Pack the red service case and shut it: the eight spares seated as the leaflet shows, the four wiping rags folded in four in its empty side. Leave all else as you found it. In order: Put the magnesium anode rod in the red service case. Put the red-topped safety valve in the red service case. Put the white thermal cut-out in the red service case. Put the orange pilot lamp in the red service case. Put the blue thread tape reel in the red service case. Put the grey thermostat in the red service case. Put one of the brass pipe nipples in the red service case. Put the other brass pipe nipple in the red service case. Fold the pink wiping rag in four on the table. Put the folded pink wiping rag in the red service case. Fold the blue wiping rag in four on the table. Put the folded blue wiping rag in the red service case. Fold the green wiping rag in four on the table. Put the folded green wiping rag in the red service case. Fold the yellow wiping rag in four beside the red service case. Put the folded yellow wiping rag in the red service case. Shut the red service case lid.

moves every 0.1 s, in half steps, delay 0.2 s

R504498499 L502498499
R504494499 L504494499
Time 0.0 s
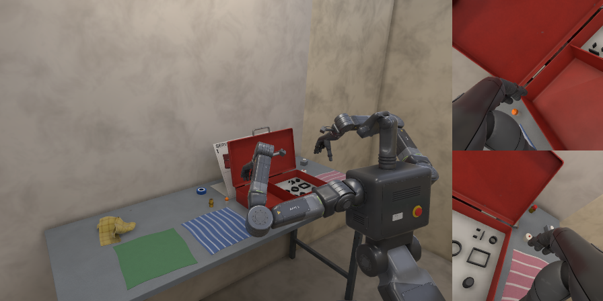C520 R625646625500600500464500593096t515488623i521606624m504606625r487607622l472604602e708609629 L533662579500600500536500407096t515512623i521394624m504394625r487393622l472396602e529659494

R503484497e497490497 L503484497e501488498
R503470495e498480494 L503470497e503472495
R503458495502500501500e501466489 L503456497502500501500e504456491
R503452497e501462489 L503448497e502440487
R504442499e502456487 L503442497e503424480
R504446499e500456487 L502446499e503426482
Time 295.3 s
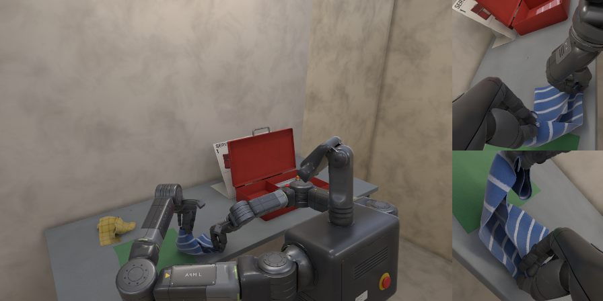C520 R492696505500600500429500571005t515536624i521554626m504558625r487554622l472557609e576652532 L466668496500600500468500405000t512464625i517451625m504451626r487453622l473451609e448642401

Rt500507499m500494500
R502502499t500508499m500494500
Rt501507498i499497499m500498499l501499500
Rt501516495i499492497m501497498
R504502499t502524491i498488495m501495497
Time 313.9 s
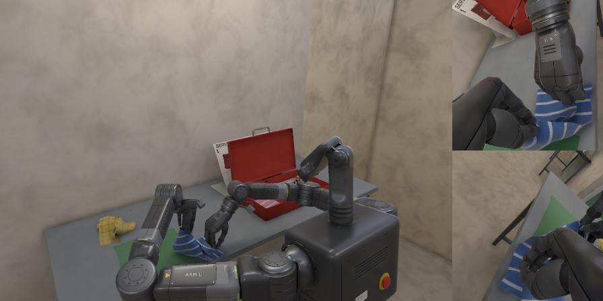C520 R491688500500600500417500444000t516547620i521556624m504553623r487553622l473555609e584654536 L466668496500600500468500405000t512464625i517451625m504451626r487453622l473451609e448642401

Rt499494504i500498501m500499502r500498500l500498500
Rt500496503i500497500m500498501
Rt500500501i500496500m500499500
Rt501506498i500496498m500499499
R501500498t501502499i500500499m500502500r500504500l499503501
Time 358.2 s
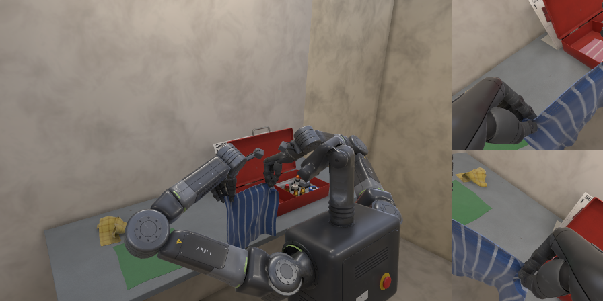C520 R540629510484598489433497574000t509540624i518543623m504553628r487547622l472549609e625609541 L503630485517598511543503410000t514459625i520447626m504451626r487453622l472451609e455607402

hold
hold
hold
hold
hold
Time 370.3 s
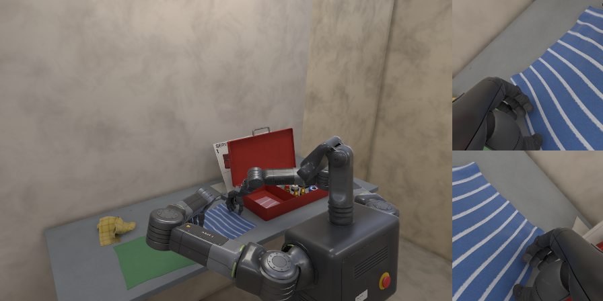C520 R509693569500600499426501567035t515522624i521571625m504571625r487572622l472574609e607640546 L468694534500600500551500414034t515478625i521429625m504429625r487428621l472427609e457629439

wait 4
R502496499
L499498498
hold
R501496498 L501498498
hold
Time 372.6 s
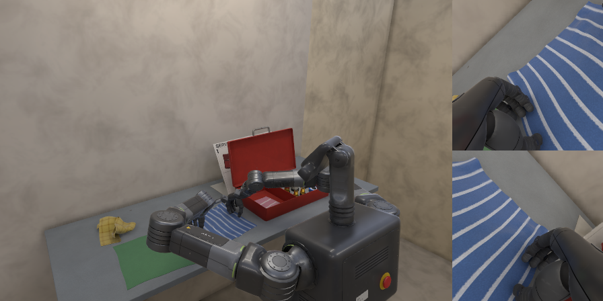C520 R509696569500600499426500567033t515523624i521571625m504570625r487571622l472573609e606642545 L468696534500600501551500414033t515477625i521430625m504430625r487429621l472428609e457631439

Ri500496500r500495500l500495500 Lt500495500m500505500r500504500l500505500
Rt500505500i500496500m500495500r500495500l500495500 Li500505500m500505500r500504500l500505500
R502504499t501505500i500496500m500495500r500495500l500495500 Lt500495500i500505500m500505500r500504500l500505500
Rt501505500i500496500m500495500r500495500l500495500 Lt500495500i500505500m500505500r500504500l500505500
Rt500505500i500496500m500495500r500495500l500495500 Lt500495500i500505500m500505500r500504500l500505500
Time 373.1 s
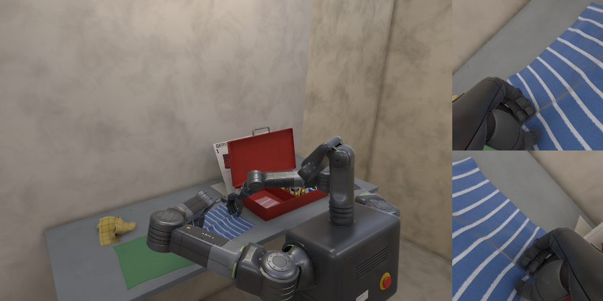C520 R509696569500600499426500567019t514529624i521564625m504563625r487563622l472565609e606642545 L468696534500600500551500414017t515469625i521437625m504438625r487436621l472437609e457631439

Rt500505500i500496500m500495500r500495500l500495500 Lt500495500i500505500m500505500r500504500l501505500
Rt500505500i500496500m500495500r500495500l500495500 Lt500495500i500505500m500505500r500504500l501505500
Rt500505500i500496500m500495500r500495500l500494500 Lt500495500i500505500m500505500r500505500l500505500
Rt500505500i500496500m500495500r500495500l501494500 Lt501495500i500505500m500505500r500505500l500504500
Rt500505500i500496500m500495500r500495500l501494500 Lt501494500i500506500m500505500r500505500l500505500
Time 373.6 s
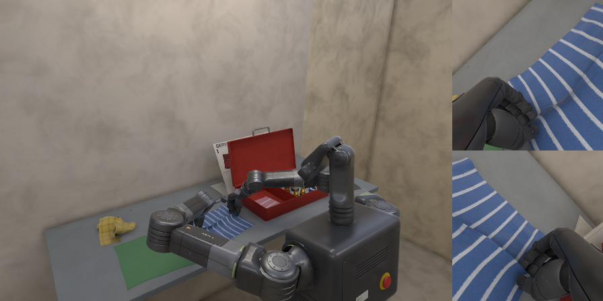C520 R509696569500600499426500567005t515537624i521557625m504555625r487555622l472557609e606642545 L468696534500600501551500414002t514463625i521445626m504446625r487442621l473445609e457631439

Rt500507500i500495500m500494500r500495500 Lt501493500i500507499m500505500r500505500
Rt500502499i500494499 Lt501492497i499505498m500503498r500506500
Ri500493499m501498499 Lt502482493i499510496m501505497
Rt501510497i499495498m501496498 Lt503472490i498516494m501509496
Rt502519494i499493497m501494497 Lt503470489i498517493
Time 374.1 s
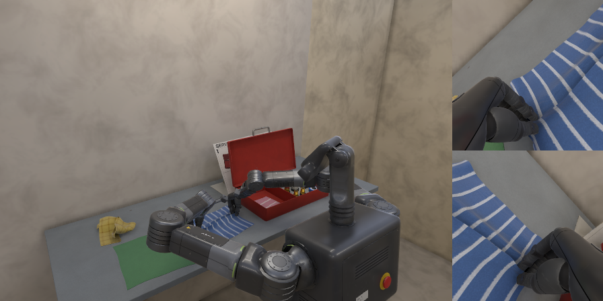C520 R509696569500600499426500567000t514538626i521554626m503551627r487548622l473549609e606642545 L468696534500600501551501414000t515461626i522447626m503450626r487450622l472451609e457630439

Rt502527490i499490495m501492496
Rt503528489i499487495
L501506498
Li496514494
hold
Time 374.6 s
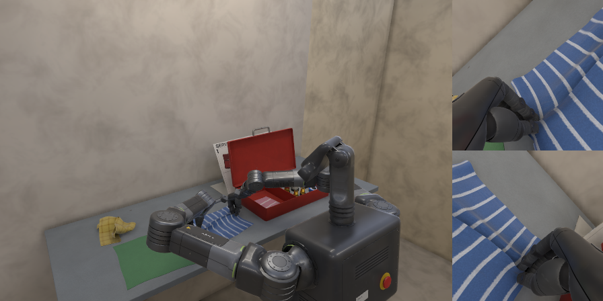C520 R509696569500600499426500567000t515539625i522553626m504550626r487547622l473549609e606642545 L468696534500600501551501414000t515461626i523450626m503451626r487453621l472451609e456630439

hold
R504494499 L501494498498500501500
R504480499502502499500 L501482498
R503462497 L502464499
R505448494 L503450497t502470489
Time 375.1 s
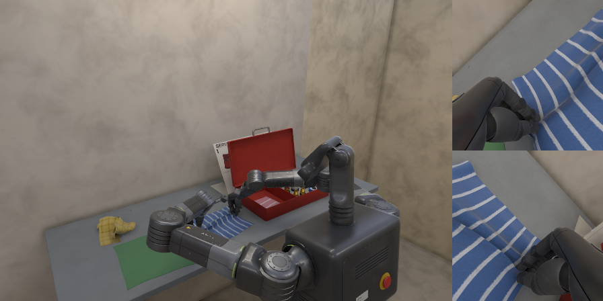C520 R509695569500600499426501567000t515540625i522553626m505550626r487547622l473549609e606642545 L468695534500600500551500414000t515461626i525451625m503451626r487453621l472451609e457630439

R508444491500502500500 L503442497498502501500
R510446491500504500500 L503446497
R508446491500506500500 L502446499500504500500
R508448491500506500500 L503450497500504500500e503476495
R507448490 L503448497500506500500e503476495
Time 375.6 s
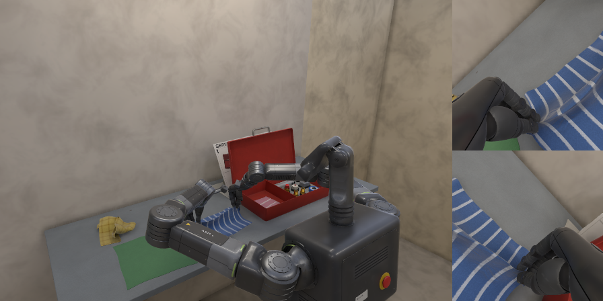C520 R511684568500600500428500569000t515540625i522553626m505550626r487547622l473549609e608637546 L468684534500600499551499414000t515460626i525451625m503451626r487453621l472451609e457626438

R507450488500504500500e499470498 L503450497e505478496
R507458490 L501458498500504500500e503482495
R505466494500504500500 L500468500e504486501
L501482498e503494503
R501494498 L502494499
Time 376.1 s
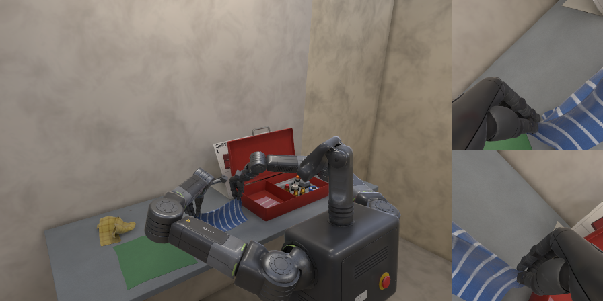C520 R512672566500600500430499572000t515540625i522553626m505550626r487547622l473549609e609630545 L468673534500600499547499412000t515460626i525451625m503451626r487453621l472451609e457620436

hold
hold
hold
hold
R509490489 L509488487501502502500
R519482478500502500500 L516480477502504501500
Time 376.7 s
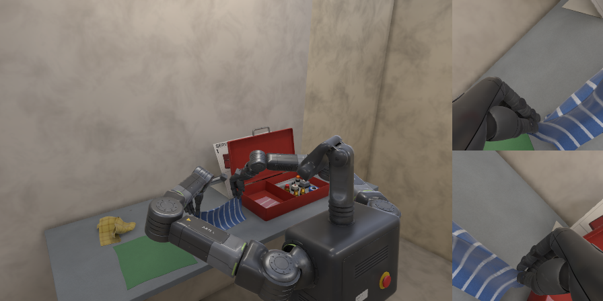C520 R512671566500600500431500572000t515540625i522553626m505550626r487547622l473549609e609629545 L468672534500600499547499412000t515460626i525451625m503451626r487453621l472451609e457619436

R527472463500504500500 L523470464502506499500
R533470455500504500500 L527468457
R534472451500504500500 L530472452500504500500
R535478450 L533480449
R537486448 L535490448
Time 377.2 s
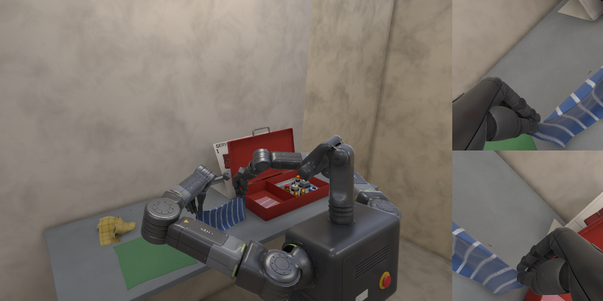C520 R516667560500600500432500574000t515540625i522553626m505550626r487547622l473549609e612626545 L472667528500600500544500410000t515460626i525451625m503451626r487453621l472451609e456617431

R539494447498500499500 L537494448498502499500e495488470
R536498446e523490500 L536500446
R536498446 L536500446
R538496445 L536498446
R538500445498500499500 L536498446
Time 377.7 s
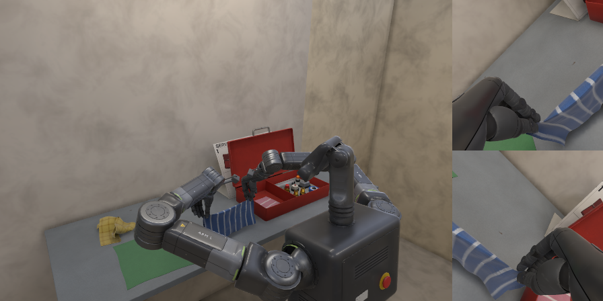C520 R524664548500600500433500575000t515540625i522553626m505550626r487547622l473549609e619624545 L480665517500600500543500410000t515460626i525451625m503451626r487453621l472451609e454615422

R538500445 L538498445498500499500
R536498446 L536500446
R536498446499500498500 L536500446
R538500445 L536500446
R538500443e510488497 L538498445498500499500e500490477
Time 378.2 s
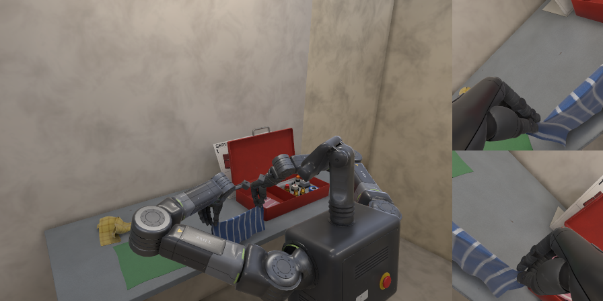C520 R534664534500600499434501575000t515540625i522553626m505550626r487547622l473549609e624623545 L489665502500600499543499410000t515460626i525451625m503451626r487453621l472451609e453615415

R536500446498500499500e508486498 L537500448e501490481
R532506453 L531510456497500497500e500498485
R528518461495500497500 L523524466495500497500e496506493
R519536474493500496500 L515542479493500496500e495514504
R512552484492500494500 L509554489490500495500e495518512
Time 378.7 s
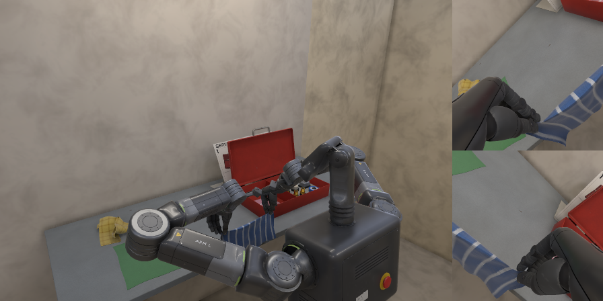C520 R543665520501600498434502575000t515540625i522553626m505550626r487547622l473549609e626621545 L498666489501600498543498410000t515460626i525451625m503451626r487453621l472451609e452614410

R504562493492500494500 L503562495490500495500
R501564498492498494500 L500562500493500496500
R499562502493500496500 L499562502494500495500
R497560505494500495500 L498560507
R491552513 L490548515498500499500
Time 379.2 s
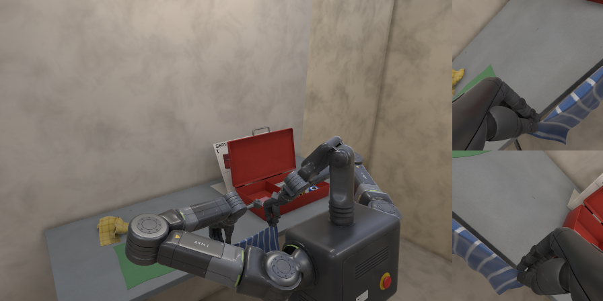C520 R545678516506600492434510574000t515540625i522553626m505550626r487547622l473549609e625627546 L500679486505599491543490410000t515460626i525451625m503451627r487453621l472451609e451619412

R484540525498500499500 L483534526498500499500
R478526538e498512501 L474520539
R470514548 L470512548
R467506551500500500500 L467508551500500500500e505500524
R466506554 L465508552
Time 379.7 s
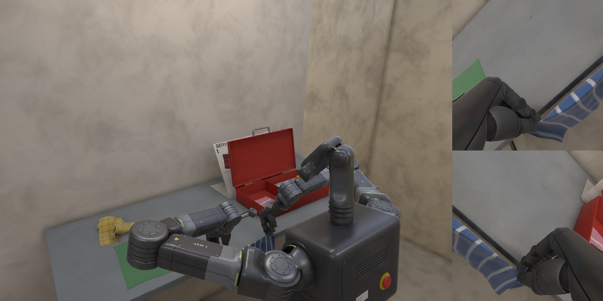C520 R542690521508599488434514574000t515540625i522553626m505550626r487547622l473549609e625634547 L496690491508599488542486410000t515460626i525451625m503451627r487453621l472451609e450625416

R465506552498500501500 L465504552500500500500
R465506552498500499500 L465504552498500499500
R466504554498500499500 L465504552498500499500
R466504554498500499500 L465504552495500497500
R465504552495500497500 L467504551e510500535
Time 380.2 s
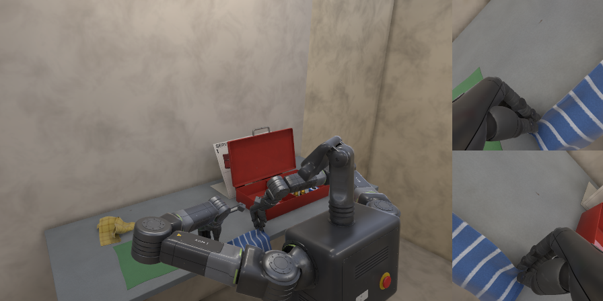C520 R534692534509599487434516574000t515540625i522553626m505550626r487547622l473549609e621636547 L487692504509599487542485411000t515460626i525451625m503451627r487453621l472451609e451626423

R466504554495500497500e468500499 L466502554497500497500
R466502554495500497500e466498497 L465502552497500497500
R466502554498500499500 L466502554495500497500
R465504552497500497500 L465502552495500497500
R467506551497500497500 L467504551495500497500
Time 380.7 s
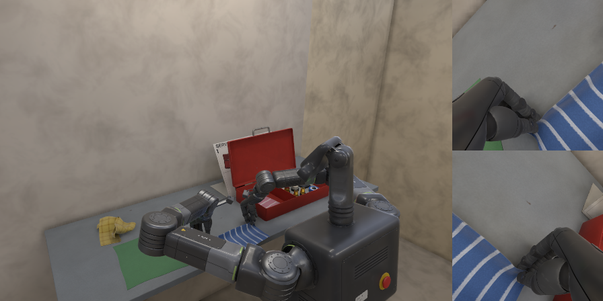C520 R525693548512598482435521573000t515540625i522553626m505550626r487547622l473549609e614637547 L479694518511598483541480411000t515460626i525451625m503451627r487453621l472451609e454627431

R473502543498500499500 L472502541
R481500528498500501500 L481502528
R491498513 L491498513500498500500
hold
hold
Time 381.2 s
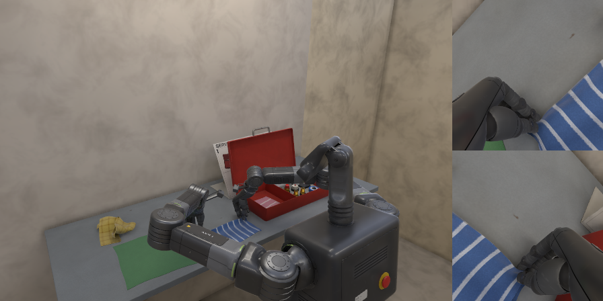C520 R517695559514597479435525572000t515540625i522553626m505550626r487547622l473549609e606639545 L471695529513597480541476412000t515460626i525451625m503451627r487453621l472451609e457630440

hold
R502496499t502521492i498490496m500494497r500503500l499502500 Lt502475491i495510496m501505497r500498501l499497501
Rt500504497i499505500m499507499r499511501l497511501 L500496500t501494497i497498500m501492500r500492501l498490502
R502494499t500484500i499518500m499519500r499522502l498523501 L502494499t500514499i497481501m500482500r499476501l498478501
R502494499t500476500i499522499m500521500r500522500l500524500 L501492498t502519499i499474501m501473501r500477500l500477500
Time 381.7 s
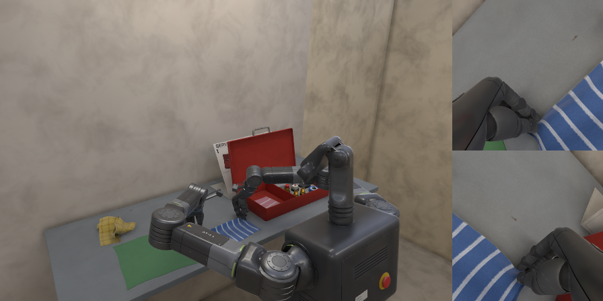C520 R517695560513597480435524572000t515540625i522553626m505550626r487547622l473549609e605639545 L471695530514597480541476412000t515460626i525451625m503451627r487453621l472451609e458630441

R500494500t500476500i499518499m500515499 L500494500t502526498i499476499m501480499r501484499l501485499
R499496502t500488499m500510499r501508498l501509499 L499496502t500515499i499487498m501490498r501491499l501492499
R495498506i500502500r501506499l501505499 L498498507t499507499r500494499l502494499
R495496510 L496496509r500496500
R493494512 L493494512i500501500
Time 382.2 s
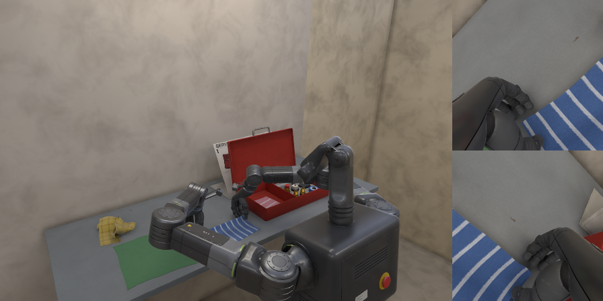C520 R516694560513597480435524572042t515518624i521576625m504573625r487572622l471576610e605638545 L470694530514597480542476412043t515482624i522424626m504424626r487427622l471426610e458630441

R491490513 L491490513t500499500i500501500
R493482512 L493482510
R494470508 L494470508
R497456505 L497458505e507476504
R499450498 L500450500501502502500e506476505
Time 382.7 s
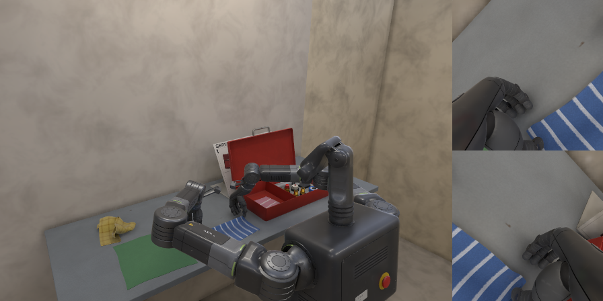C520 R514692564514597479435524572044t515517624i521576626m504576625r488577621l472579609e603638545 L469693533514597480541476412044t515483624i521424625m504424625r487423622l473421609e459630443

R505460490502494501500e506478500 L506458498502508501500e503480495
R511476480503486503500e518488503 L509476495505516503500e495496489
R512480471506476507500e531492506 L511480495509524502500
R515482464507472508500 L512480492511528503500
R516480462507470510500 L514478492511530503500
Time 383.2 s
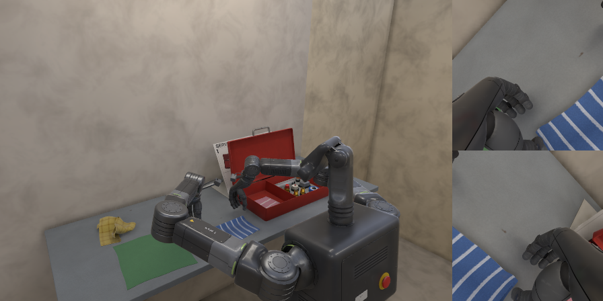C520 R514683563513597481432523570044t515517624i521576626m504576625r488577621l472579609e604633545 L469684534512597481537478410044t515482624i521424625m504424625r487423622l473421609e459625442

R516480462507468510500 L514478492511530503500
R516480462507468510500 L514478492511532503500
R516480462507468508500 L512480492513532502500
R516480462505470509500 L512478492513532502500
R516478462505470509500 L514478492511530503500
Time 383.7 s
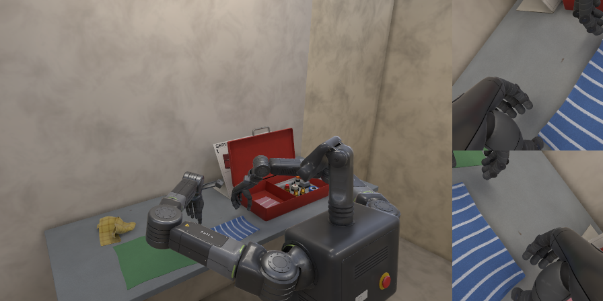C520 R518679554509599491415512551044t515517624i521576626m504576625r488577621l472579609e613634546 L471679532505599488513487402044t515482624i521424625m504424625r487423622l473421609e456626437

R518478461507468510500 L514478492511530503500
R516480462507470510500 L514480492511530503500
R514484469506476507500e523496500 L511484495509524504500e495502489
R510488478503482503500 L507488496507518502500
R505492490 L503490497
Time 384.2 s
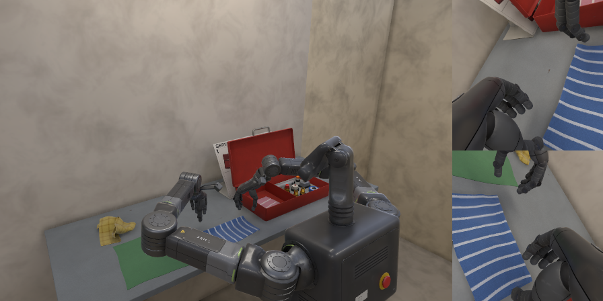C520 R521674545502600499404502527044t515517624i521576626m504576625r488577621l472579609e622635547 L474675531500600498487498401044t515482624i521424625m504424625r487423622l473421609e454628432

R503496495
R501498498500500500500
R501498498 L502498499
hold
hold
hold
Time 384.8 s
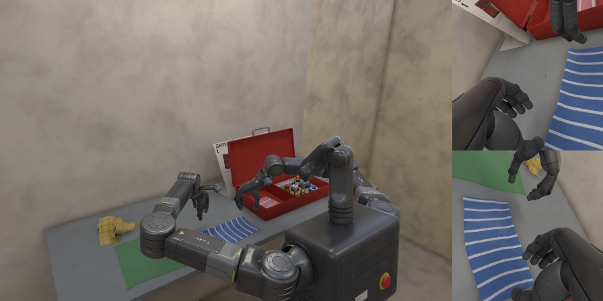C520 R522673543500600500402500519044t515517624i521576626m504576625r488577621l472579609e624634547 L475673531500600500479500402044t515482624i521424625m504424625r487423622l473421609e453628431

hold
R501500498
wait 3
R496502493501492502500t500498500i500502500m500502500r500502500l500502500 L507502502500510500500t500502500i500498500m500498500r500498500l500498500
R492506486500482500500 L512506507500518500500
R486510479500474500500 L518512511500526500500
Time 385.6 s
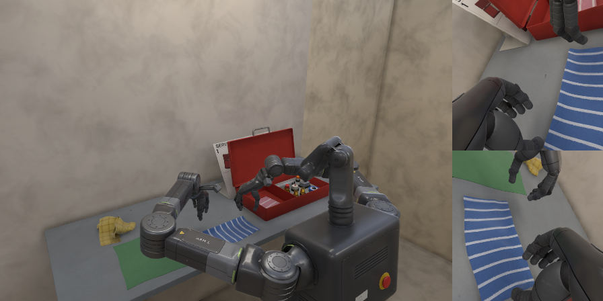C520 R522673542500600500402500519045t515517624i521576626m504576625r488577621l472579609e623634547 L475673531500600500479500402044t515482624i521424625m504423625r487423622l473421609e453628431

R483512476500468500500 L520514513500532500500
R482516474498466501500 L523516514500536500500
R481516472498464501500 L525516516500536500500
R483514472500466500500 L523514516500534500500
R483514472500466500500 L523516514500534500500
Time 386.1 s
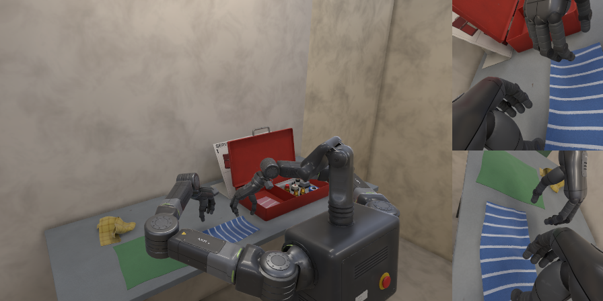C520 R518677537500600500400500494048t515515624i521578626m504578625r488578621l472581609e620637547 L479677534500600500455500411047t515484624i521422625m504422625r487421622l473419609e455633436

R483514472501466502500 L523514514500536500500e521514542
R481516472501464502500 L525516514500536500500
R482516474500464500500e467514495 L523514516500536500500
R482516474500466500500 L523516516500534500500
R480518473500468500500 L525520516500532500500
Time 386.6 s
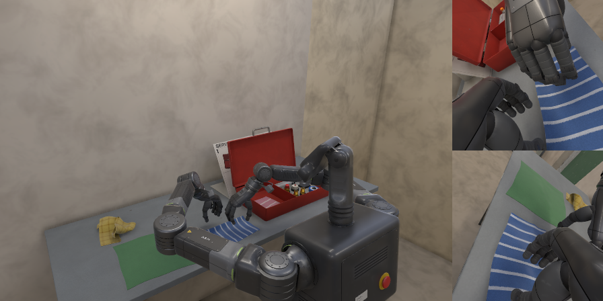C520 R513681531500600500407500464048t515515624i521578626m504578625r488578621l472581609e613642547 L485681538500600500430500428047t515484624i521422625m504422625r487421622l473419609e459637445

R478524473500472500500 L529524512500526500500
R472534477500482500500 L532534511500516500500
R474542483 L532542509
R482542489 L524544503
R494532495500500500500 L511532501
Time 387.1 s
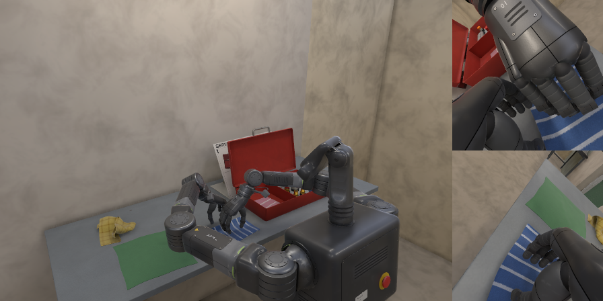C520 R507688525500600500417500445048t515515624i521578626m504578625r488578621l472581609e603646545 L492688542500600500417500445047t515484624i521422625m504422625r487421622l473419609e466642454

R499518498 L504518499
R501506498
L501498498
hold
hold
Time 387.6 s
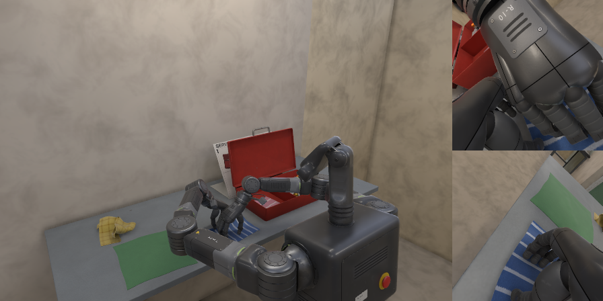C520 R505694524500600500417500444048t515515624i521578626m504578625r488578621l472581609e601650544 L494694543500600500417500445047t515484624i521422625m504422625r487421622l473419609e467646455

hold
R502500499 L501500498
R502502499 L501502498
R501504498 L501504498
R501504498 L502504499
R501504498
R502504499 L501502498t500501501
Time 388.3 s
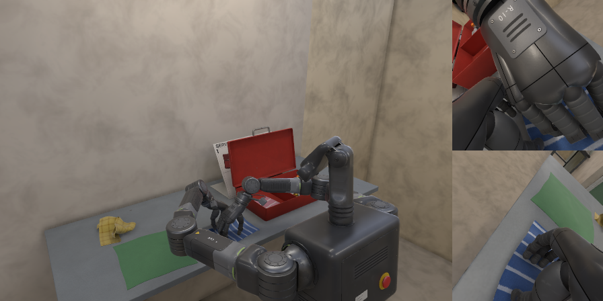C520 R506695524500600500417500445048t515515624i521578626m504578625r488578621l472581609e601651544 L494695543500600500417500445047t515484624i521422625m504422625r487421622l473419609e466646455

R502504499
R502504499 L499502498
R501506498
Ri500501500 L502502499t500501500
hold
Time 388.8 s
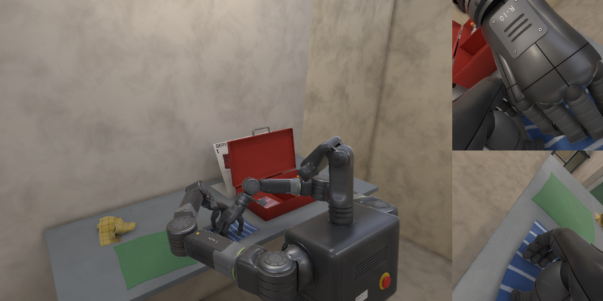C520 R506696524500600500417500444048t515515624i521578626m504578625r488578621l472581609e601651543 L494695543500600500417500445047t515484625i521422625m504422625r487421622l473419609e467647455

L502502499
hold
Rt500501501
Rm501501500
Ri500502500 Lm500499501
Lt499502500
hold
Lm499498501
Rt500504499i500498500m500498500r500498500l501496500 Lt500498499i500502500m500502500r500503500l500502500
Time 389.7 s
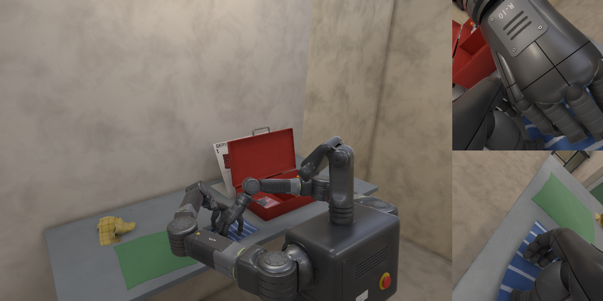C520 R506696524500600500417500445049t515515625i521578625m505579625r488578621l472581609e601651543 L494696543500600500417500445047t515485625i521422625m504423625r487421622l473419609e467647455

Rt500506499i500495500m500495500r500495500l501494500 L501502498t500495500i500505500m500505500r500505500l500504500
R502504499l500494500 Lm500505500r500505500l500504500
R502504499t500504500i500495500m499495500r500495500l500495500 L499502498t500496500i500504500m500505500r500505500l500505500
Rt500503500i500495500m499495500r500496500l500495500 Lt500496500i500504500m500505500r500505500l500505500
Rt500503500i500495500m500495500r500496500l500495500 L501504498t500496500i500504500m500505500r500505500l500505500
Rt500503500i500496500m500495500r500496500l500495500 L501504498t500496500i500504500m500505500r500505500l500505500
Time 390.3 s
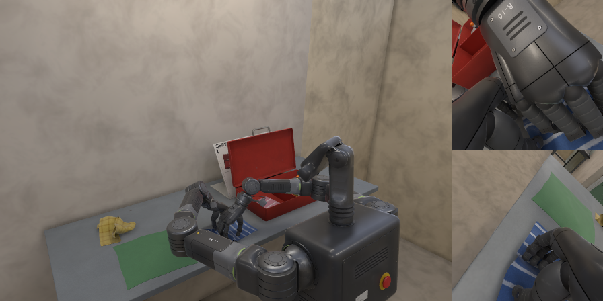C520 R505696524500600500417500444039t515521624i521574625m504574625r488573621l472574609e601652543 L494696543500600500417500445039t515481624i521427625m504428625r487427622l473424609e467647455

R502506499t500504500i500496500m500495500r500496500l500495500 Lt500495500i500504500m500505500r500505500l500505500
Ri500496500m500495500r500496500l500495500 Lt500495500i500504500m500505500r500505500l500505500
Rt500504500i500496500m500495500r500496500l500495500 Lt500495500i500504500m500505500r500505500l500505500
Rt500504500i500496500m500495500r500496500l500495500 Lt500495500i500504500m500505500r500505500l500505500
Rt500504500i500496500m500495500r499496500l500495500 Lt500494500i500504500m500505500r500505500l500505500
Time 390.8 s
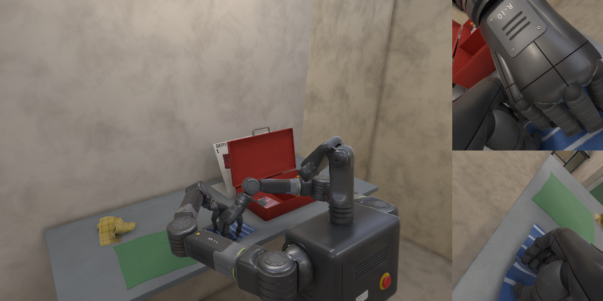C520 R505696524500600500417500445027t515524624i521567625m504566625r488566621l472565609e601652543 L494696543500600500417500445026t515476625i521434625m504436625r487436622l473433609e467647455

R502504499t500505500i500497500m500495500r499496500l500495500 Lt500494500i500504500m500505500r500505500l500505500
Rt500505500i500497500m500495500r500496500l500495500 Lt500494500i500504500m500505500r500505500l500505500
Rt500505500i500497501m500495500r500496500l500495500 Lt500494500i500504501m500505500r500506500l500505500
Rt500505500i500497501m500495500r500495500l500495500 L501502498t500493500i500504501m500506500r500506500l500505500
R501506498t500505500i500496500m500495500r500496500l501495500 Lt500492499i500505500m500506500r500506500l500505500
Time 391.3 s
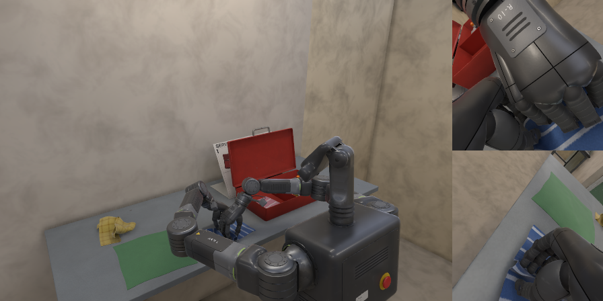C520 R505696524500600500417500445016t515529624i521561625m504560625r487561621l472558609e601651543 L494696543500600500417500445015t515470625i521439625m504441626r487443622l472440609e467647455

Rt500505500i500495500m500494500r500495500l501495500 L499504498t500492499i500507499m500506499r500506500l500506500
Rt500506500i500495500m500494500r500495500l500495500 Lt499492499i500507499m500506499r500505500l500506500
R504504499t500507499i500495500m500494499r500495500l500497500 Lt499494499m500506499
Rt500503499i500494499m500493499r500495500 Lt499495498i500504499m500502499
Ri500493499m501498499r500495500 Lt500486496i499507498m500504498
